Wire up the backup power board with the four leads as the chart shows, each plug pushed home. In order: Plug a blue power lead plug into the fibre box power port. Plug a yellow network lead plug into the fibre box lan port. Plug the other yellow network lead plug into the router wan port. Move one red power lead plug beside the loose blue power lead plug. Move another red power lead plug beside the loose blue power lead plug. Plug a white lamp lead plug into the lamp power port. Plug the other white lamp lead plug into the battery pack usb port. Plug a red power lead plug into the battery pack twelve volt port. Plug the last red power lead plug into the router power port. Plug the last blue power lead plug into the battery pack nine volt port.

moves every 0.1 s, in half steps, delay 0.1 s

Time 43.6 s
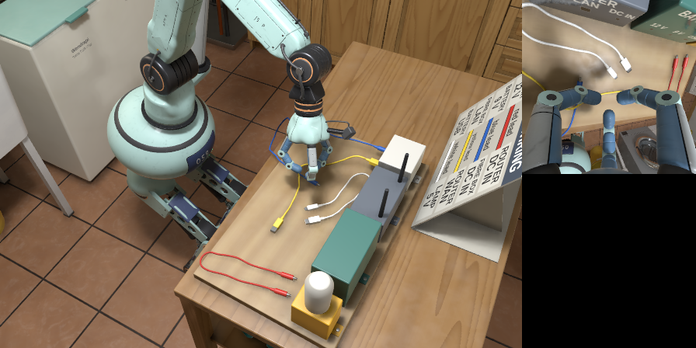C549 R514717432497594465416479450025t500479633i518510633m482510633e457624508

R447532430486558498500
R451544435487548500500
R463546453492530499500
R480538475
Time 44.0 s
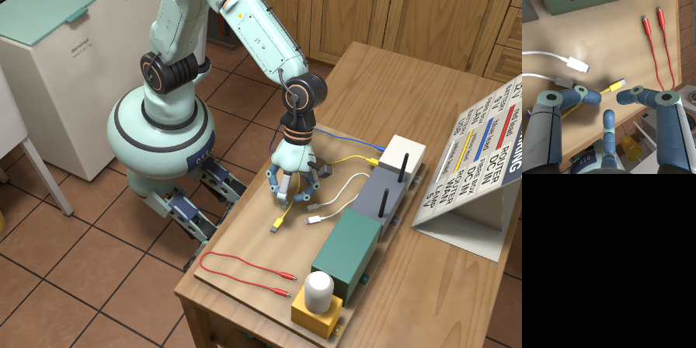C549 R503724417483591462403478491025t500479633i518510633m482510633e462628500

R493522491
hold
hold
hold
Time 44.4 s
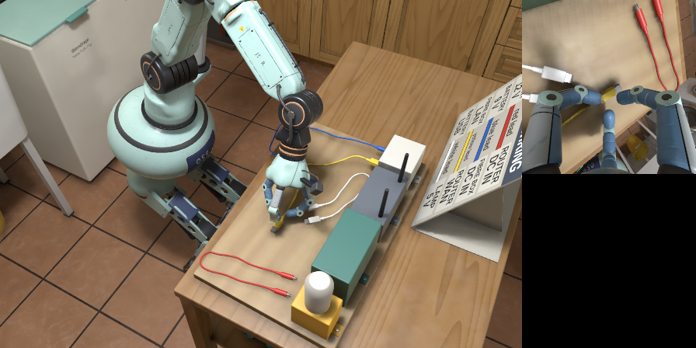C549 R500729414482590461402479496025t500479633i518510633m482510633e464629497

Ri495498502
Ri493496496
Ri492495495
Ri492495494
Ri492496494
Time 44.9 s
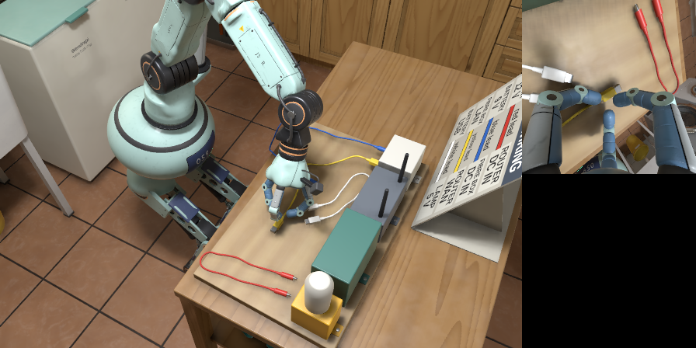C549 R500729414482590461402479496020t500479633i512507631m482510633e464629498

Ri493496494
Ri493496493
Ri493496493
Ri494496493
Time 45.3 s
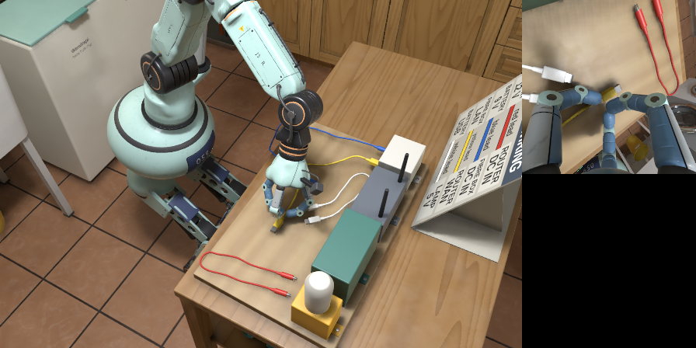C549 R500729414482590461402479496014t500480633i503502623m482510633e464629498

Ri494497493
Ri494497492
Ri495497492
R500502500i495497492
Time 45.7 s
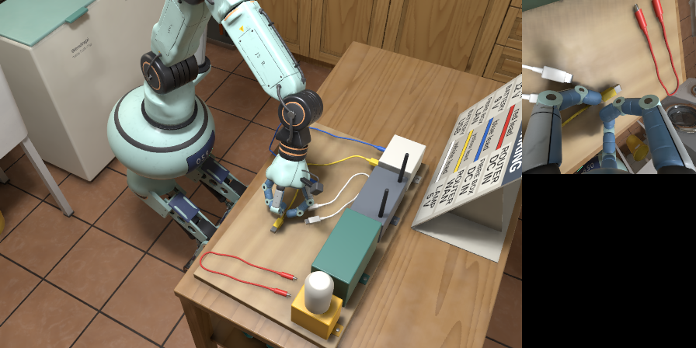C549 R500729414482590461402479496015t500480633i495497613m482510633e464629497

R500506500i496497493
R500510500i496497494
R500510500500502500500i496498494
R500510500i496498495
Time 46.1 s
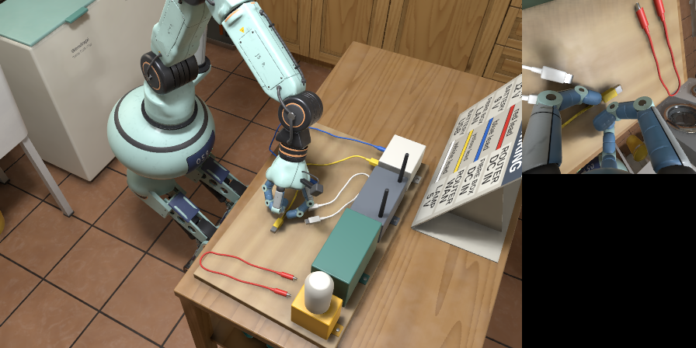C549 R500731414482590461402479496019t500480633i490494606m482510633e464630497

R500510500i496498495
R500512500i496498495
R500512500i496498495
R500510500i497498496
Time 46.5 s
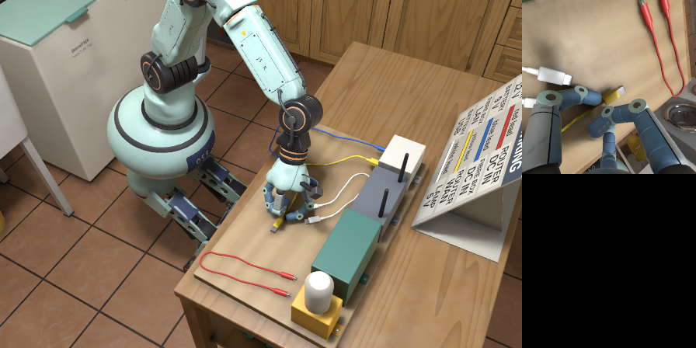C549 R500733414481590461402478497023t500480633i485492600m482510633e465630496

R500508500i498499497
R500506500
hold
R500502500
